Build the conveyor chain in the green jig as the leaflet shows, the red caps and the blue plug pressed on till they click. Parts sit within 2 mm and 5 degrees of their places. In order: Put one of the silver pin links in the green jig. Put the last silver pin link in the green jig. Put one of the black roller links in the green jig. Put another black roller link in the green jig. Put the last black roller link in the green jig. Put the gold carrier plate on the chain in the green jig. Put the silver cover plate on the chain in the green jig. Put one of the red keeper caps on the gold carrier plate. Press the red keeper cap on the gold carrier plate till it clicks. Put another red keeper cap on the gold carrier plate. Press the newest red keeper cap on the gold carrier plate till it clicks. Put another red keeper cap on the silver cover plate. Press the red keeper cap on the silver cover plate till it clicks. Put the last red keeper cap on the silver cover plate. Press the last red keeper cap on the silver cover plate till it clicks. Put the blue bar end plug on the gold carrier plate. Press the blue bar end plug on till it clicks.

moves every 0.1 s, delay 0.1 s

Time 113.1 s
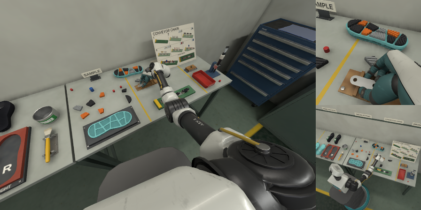C555 R471643396453585476450497587008t515529624i516562625m506544572r490540564l479539557e522601309

R525470491t501506499m500500497r500500497l500500498
R540477486t501507498m500500497l500500498
R549485484t501508498i501492498m500500497r500500497l500500498
R552491483t501510498i501491498m500500497r500500497l500501498
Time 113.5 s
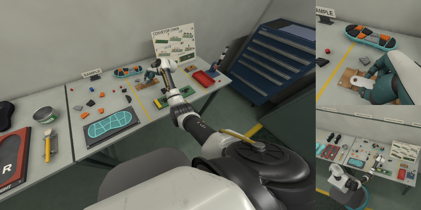C555 R482635393453585476450497587009t515529624i516562625m507544569r490540561l479539555e529606306

R554493483t501511497i501490497m500500497l501501498
R553493483t502512497i502488496m500500497r500501498l500501498
R552493483t502513497i502487496m500500497l500501498
R553493483t502513496m500501498r500501498
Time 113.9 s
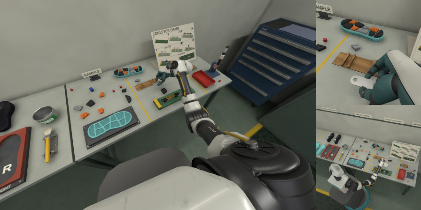C555 R504633387453585476450497587008t516530624i516562625m507544565r490541558l479541552e547612301

R553493483t501513496m500501498l500501499
R553493484r499501499
R553493483t500508498i501491497
R552495484t500505499i501494498m500500501r499502500
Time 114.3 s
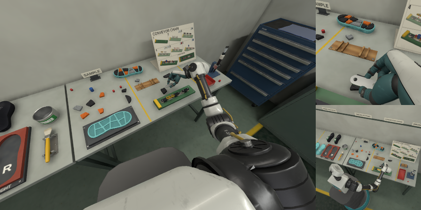C555 R525630381453585476450497587008t516530624i515562625m507545563r490542557l478542551e570610295

R549499484r500501501l500499501
R538507488m500499502
R521516493m500499502l501499502
R507518497
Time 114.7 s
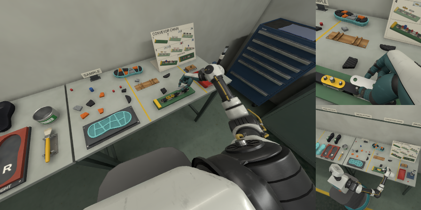C555 R542632376453585476450497587009t516529625i515562625m507544564r490543557l478541552e590601288

hold
R499501499
Ri501495499m500500501r500499501
hold
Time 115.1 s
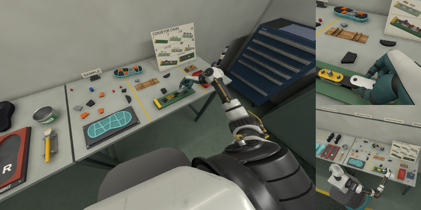C555 R544636375453585476450497587009t516529625i515562625m507544565r490543558l479541553e591602287

R499499499
R499501500499500499500
R498503500498500499500
R498505500
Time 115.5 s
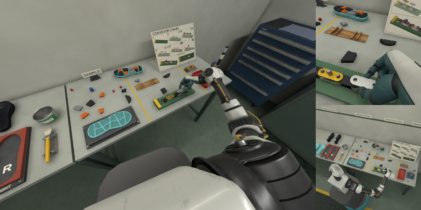C555 R543637375453585475450498587009t516529624i516563626m507544566r490542559l479541553e590603287

R498506499
R499506499
R500506498
R500504498
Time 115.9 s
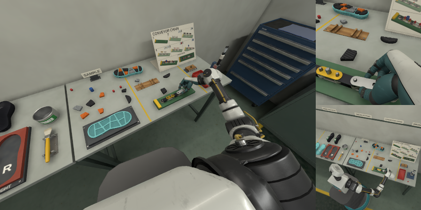C555 R543640375453585474450499587009t516529624i516563626m507544566r490542559l479541553e588604288

R499502499
R499500499
hold
hold
hold
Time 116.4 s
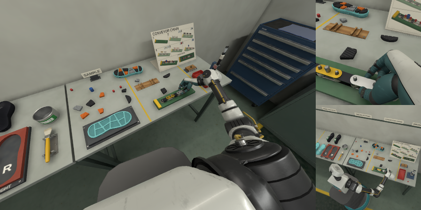C555 R543641375453585474450499587009t516529624i516563626m507544566r490542559l479541553e588605288

Rt501504499i500495499
Rt500501500i500498500
Rt500499500i500501500
Rt500497500i500503500
Rt500495500i500505500
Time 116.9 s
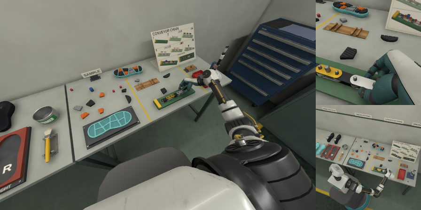C555 R543641375453585474450499587011t516528625i516564626m507544566r490542559l479541553e588605288

Rt500490500i500511500m500499503r500499503l500499502
Rt499493500m500498504r500499505l501498503
Rm499500506
Ri499501500m499501505r500499504l501499502
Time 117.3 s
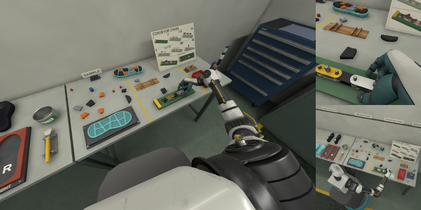C555 R543641375454585474450499587023t516520625i516574626m507542569r490541562l479539556e588605288

Rr500500502l500500502
Rm500500502r500500502
hold
R500496499l500500501
R502486500500501500500l500500501
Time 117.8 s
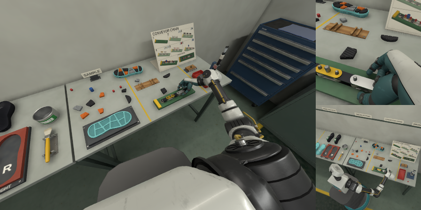C555 R543641375453585474450499587025t515519625i515575626m506543574r490540566l479539558e588605288

R507477502500504500500
R522480507500513501500l500501501
R538490512500522502500
R547496515500527503500
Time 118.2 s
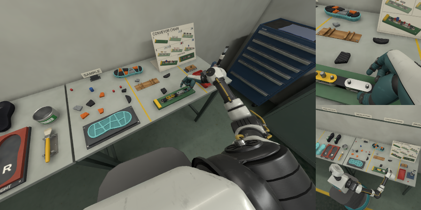C555 R551635379449584482464499593024t515519625i515575626m506543574r490540566l478539559e596599285

R549498516500529503500
R548498516500529503500
R547497516500528503500
R547497516500528502500
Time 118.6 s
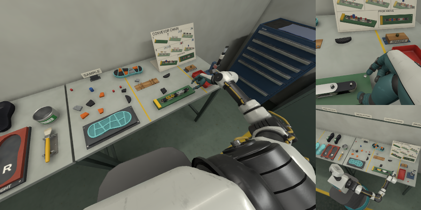C555 R568635386443582500498498600024t515519625i515575626m506543574r490540566l478539560e603592281

R547498516500528502500
R546498516501528502500
R546498517501529503500
R545498516501529502500
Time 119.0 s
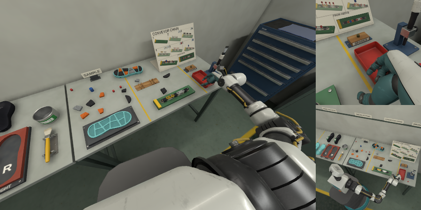C555 R587634393444580523536499593024t515519625i515575626m506543574r490540566l478539560e606589278

R546498516502529502500
R545498516502528502500
R545498517502529502500
R544498517502529502500
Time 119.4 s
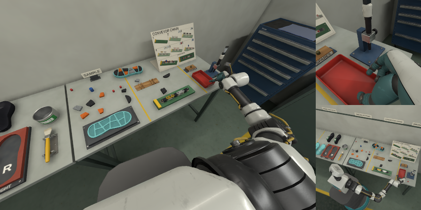C555 R609634402457577547572499569024t515519625i515575626m506543574r490540566l478539560e601595281

R544499517502529502500
R543502517502528502500
R537507515502525501500
R523516509501517501500
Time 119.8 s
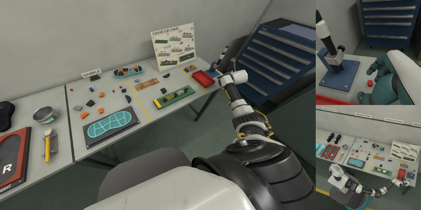C555 R627635410475574562593500538024t515519625i515575626m506543574r490540566l478539560e589598293

R509521504500508500500
R501515500
hold
R498498498500501500500
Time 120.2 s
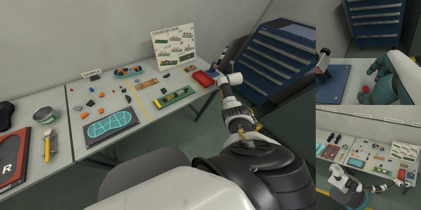C555 R630641411479574564595500532024t515519625i515575626m506543574r490540566l478539560e583598298

hold
R498498498
hold
R498501498t500506500i500493500
R497506498
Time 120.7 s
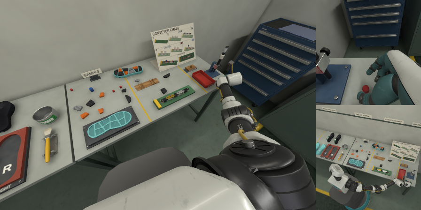C555 R630641411479574564595500531024t515519625i515574626m506543574r490540566l478539560e583598299

R497510498t500505500i500493500
R497511499t500505500i501492500
R498509498t500505500i501493500
R498506498t500505500i501492500
